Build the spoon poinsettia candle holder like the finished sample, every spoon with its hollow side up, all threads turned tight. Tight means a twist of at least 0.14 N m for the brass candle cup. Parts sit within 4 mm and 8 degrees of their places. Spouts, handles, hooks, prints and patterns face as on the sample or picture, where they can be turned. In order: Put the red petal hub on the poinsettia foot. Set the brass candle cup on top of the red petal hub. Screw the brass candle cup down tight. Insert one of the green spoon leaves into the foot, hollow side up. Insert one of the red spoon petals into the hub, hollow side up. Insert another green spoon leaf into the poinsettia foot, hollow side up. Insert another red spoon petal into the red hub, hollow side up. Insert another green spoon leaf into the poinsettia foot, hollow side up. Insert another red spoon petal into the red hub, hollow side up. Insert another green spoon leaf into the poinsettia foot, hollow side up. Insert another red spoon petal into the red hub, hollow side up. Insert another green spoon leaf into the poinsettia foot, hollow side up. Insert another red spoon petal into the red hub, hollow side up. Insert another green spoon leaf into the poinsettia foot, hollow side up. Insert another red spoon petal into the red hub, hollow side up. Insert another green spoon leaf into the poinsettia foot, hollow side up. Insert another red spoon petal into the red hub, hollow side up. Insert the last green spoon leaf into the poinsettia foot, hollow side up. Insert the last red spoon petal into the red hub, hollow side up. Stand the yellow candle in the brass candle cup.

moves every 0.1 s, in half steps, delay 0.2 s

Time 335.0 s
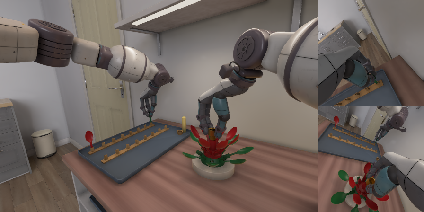C513 R541546366500600500459500591017t521539653i534577654m508576654e574513235 L481557470501600501577500436000t521450652i533437654m507437654e418471380

Rt502518494i498491497
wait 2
R500486500t502520494i498490497m500492497 L500484500
R500476500500502500500t502521493i498489496m500491496 L499466498
R499476498502512499500t502522493i498488496m500490496 L499452498497502497500
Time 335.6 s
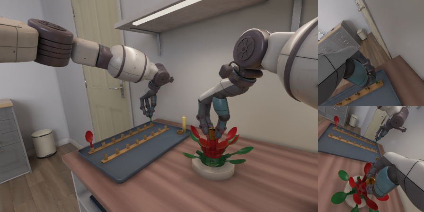C513 R541546366500600500459500591017t521539653i534577654m508576654e575513235 L481557470501600501577500436000t521450652i533437654m507437653e417471380

R497478499502524499500 L501446491494502494500
R497482499500536500500t502521493e508486491 L511444469488506489500
R496484499500544500500 L526452443482510483500e459464503
R496478499502546499500t502519494i498489497 L538466421476514478500e453470505
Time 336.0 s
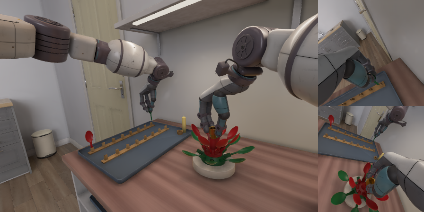C513 R541544366500600500471500596017t521539653i534577654m509576654e575511234 L482547469504600497576495435000t521450652i533437654m507437653e413465381

R496478499502546499500m500491496 L549482404473516475500e454488506
R497484499500548500500t502518495 L553496397470516472500e456502508
R497492499500546500500i498490497 L554506394468516472500e459512505
R497490499499536498500t502517495m500492497 L554512394468516472500e468520506
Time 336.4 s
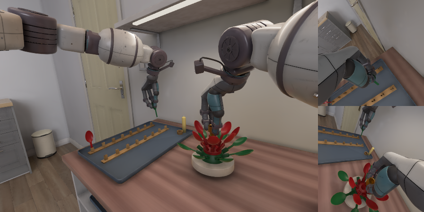C513 R541542366500600500501500600017t521539653i534577655m509576654e576510233 L491541454516597482568476431000t521450652i533437654m507437653e405461381

R496488499499526498500t502516495i498491497m500493497 L556518394470516472500e470528505
R497488499499514498500t502514496i499492497 L556522394470516472500t502479491i497511495m500510495e478530505
R497490499t502513496m499494497 L555526396468516472500e482538504
R499500498t501512497i499493498 L556530398470516472500e487548504
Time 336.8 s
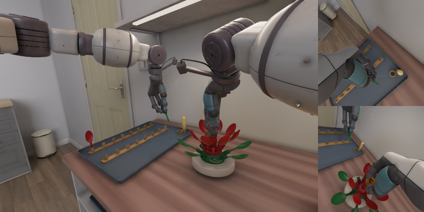C513 R540543366500600500528500596018t521539653i534577655m509576654e575511236 L504543431531586460552449432000t521450652i533437654m507437653e398465383

R499510498 L553538403470516472500e490550503
R499510498m500494498 L545538418473514475500
R499512498m500496499 L537536433479510480500
L528532451486506488500
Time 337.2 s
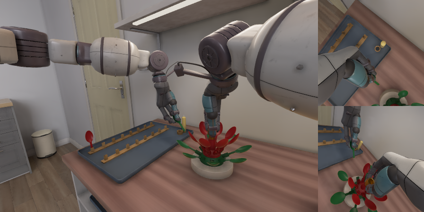C513 R540544366500600500530500595018t522538653i534577655m508575654e575511236 L517549406541566437530425441000t521450652i533437654m508437654e396476383

R499510498 L519524469492502494500
L510516484
L503508495499500498500
L500502500
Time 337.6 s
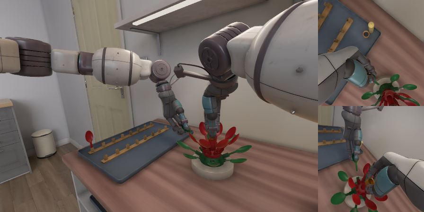C513 R540545366500600500530500595017t521538653i534577655m508575654e574512236 L523555397543557430522418447000t521450652i533437654m508437654e397481383

hold
L502500499
L506506494500498500500
L510514486501496502500
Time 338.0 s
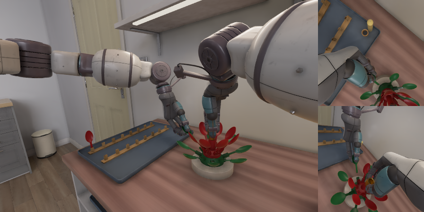C513 R540545366500600500530500595017t521538653i534577655m508575654e574512236 L523555396544557430521418447000t521450652i533437654m508437654e397481383

L511516482
L513512481e508496499
L513512481500498500500
L511510482
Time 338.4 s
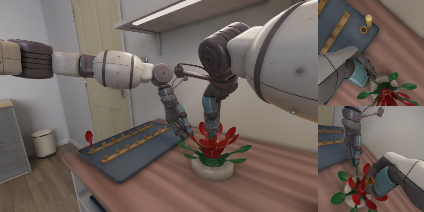C513 R540545366500600500530500595017t521538653i534577655m508575654e575512236 L525558393545557431523418447000t521450652i533437654m508437654e398481383

L510512480t501480492i497512494
L514514477
L515516474
L517516474
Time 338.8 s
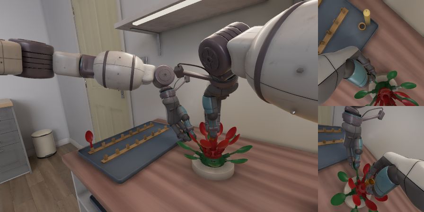C513 R540545366501600500530500595017t521537653i534576654m508574653e575512236 L526559390545557432523418447000t521449652i534437654m508437654e399482383

Rm501498499 L512514479
hold
hold
L501506496497498497500t501485495i497509496m500508496
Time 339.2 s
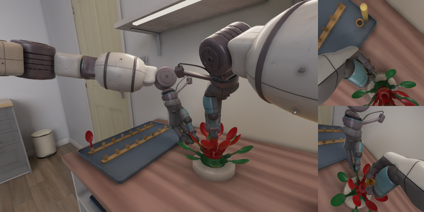C513 R541545365501600500530500595017t520537654i534575654m509574653e575512235 L528561388545557432523418447000t521449652i534437653m508437654e400482383

L496504499494496496500t500495499i499503499m500503499
L496502499494496496500t500500499i500499500m499500500
Lt500500499m499499500
Rt503515496m500498500 L500502500500500500500t500500499
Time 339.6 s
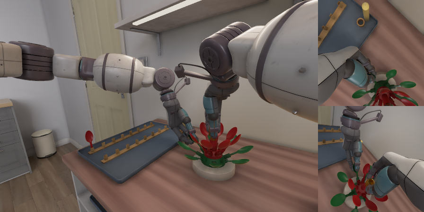C513 R541545365501600500530500595018t520537654i534575654m509574653e575512235 L527561388548554431522416450000t521451652i534436654m508436654e398484383

Lt500501500i500500499m500499500
Lt500503500i500497499m500497499
Lt500508501i501491500m501490500
L493494511t500512501i500485501m501487500
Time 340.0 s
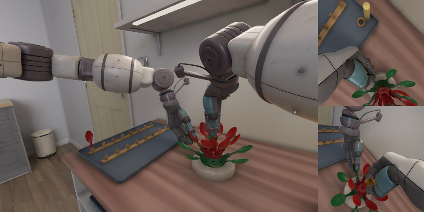C513 R540545366500600500530500595017t521537653i534576654m509575654e575512236 L527561388548554431522417450000t521452652i535434653m507434654e397484383

Ri498493497m500497499 L486486521t500513501i499486501m501486501
L481480527t500513501i499488501m501488501e485486500
Rt503515496 L479478528i499492500m501491500
Rt503518495i499491497m500495498 L476476529503500503500t500504500i500496500
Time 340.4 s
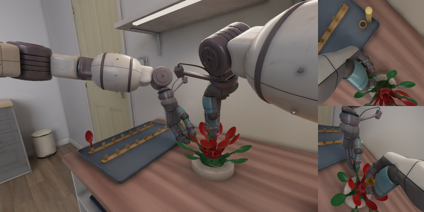C513 R540545366500600500530500595017t521538653i534576654m509575654e575512236 L525559391548554431522416450025t521465653i534419654m508420654e396483383

Rt503520494i499490497m500494498 L467474529506498506500m500498500
Rt503520494i498489497 L450468527512494511500
L427464521516492518500e451452499
L405458518520490523500
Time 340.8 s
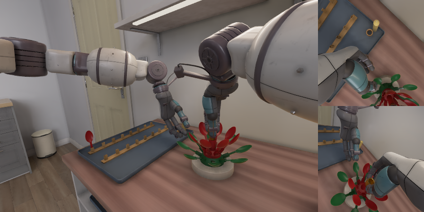C513 R540545366500600500530500595017t521538653i534576654m509575653e574512236 L519553397548558434526419447037t521471653i534414654m509413654e392480384

L389458513523490526500
L380462507523490526500
Rt503518495i498490497e500504500 L381464502523490526500e424460485
L380468499524490528500e427466483
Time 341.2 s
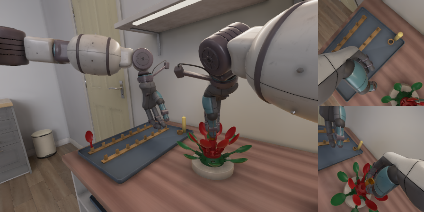C513 R540545366500600500530500595017t521538653i534577654m509575654e574512236 L497545401541575448542433439037t521471653i534414654m509413655e379470383

Rm500495499 L379472497524490528500e429472481
Rt503517495 L379476495524490528500
L377480491522490529500
L377482491522490529500
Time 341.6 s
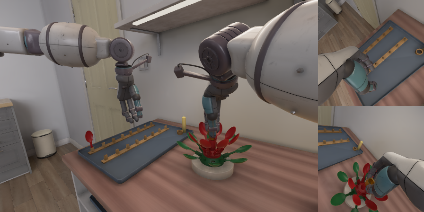C513 R540545366500600500530500595017t521538653i534577654m509575654e574512236 L471539401530589466558455433037t521471653i534414654m509413655e361463379

L379488490524488528500e436500477
Rt502516496i499491497 L381498490524488528500e438504476
Rm500496499 L386508490522490529500e445514478
Rt502515496 L404524489519492526500e457518482
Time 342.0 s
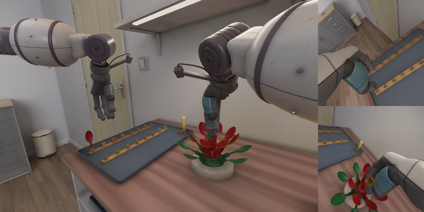C513 R540545366500600500530499595017t521538653i534577654m509575654e575512236 L441536400512598487572482433037t521471653i534414654m509413655e342463372

L428536492515492520500
Rt502514496 L461540496511494513500
L487536498504498507500
Rm500497499 L497524499
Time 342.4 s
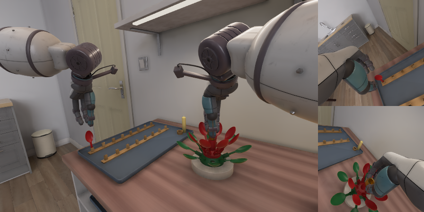C513 R540545366501600500530500595017t521538653i534577654m509575654e575512236 L424541398499600498577499436037t521471653i534414654m509413655e335466370

Ri498492498 L500510500501500502500
hold
hold
L501510508t500497500i500502500m500504500
